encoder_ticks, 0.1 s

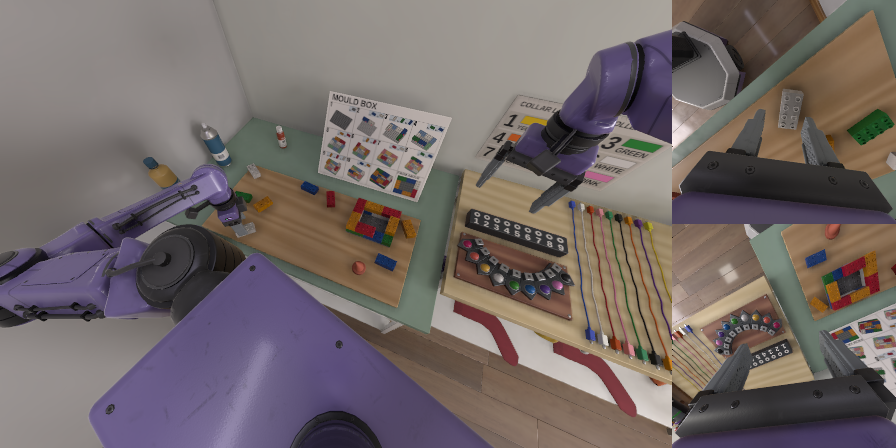R joints 135 10 49 77 114 93 -163, 537 -56 355, 0 0 -100, 0 100 0, 94. L joints 100 135 59 127 -83 -91 -10, 208 517 72, 1 0 -100, 55 84 0, 52. Torso joints 762. Base. Head 38 59. Camera 103 42 704, 40 31 -86, 61 -79 0
3588,2162,2601,2928,3341,3107,188,94,3188,3589,2724,3493,1099,1018,1929,52,762,0,0,2048,2479,2722

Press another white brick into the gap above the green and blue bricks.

3587,2162,2601,2928,3341,3106,188,94,3182,3602,2715,3461,1084,1046,1920,52,762,0,0,2048,2479,2722
